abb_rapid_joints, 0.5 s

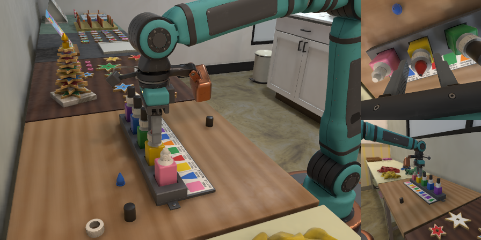R joints -16 7 96 0 77 -171, 695 188 107, 0 0 -100, 13 -99 0, 43. Base. Camera 717 821 454, -11 -89 -44, -99 12 2
MoveAbsJ [-16.5,6.6,95.7,0.1,77.5,-171.2], vmax, fine, tool0;
g_MoveTo 43.4;
Set_base [0.0,0.0,0.0];

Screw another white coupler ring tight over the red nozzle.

MoveAbsJ [-16.5,6.5,95.7,0.0,77.4,-120.3], vmax, fine, tool0;
g_MoveTo 22.1;
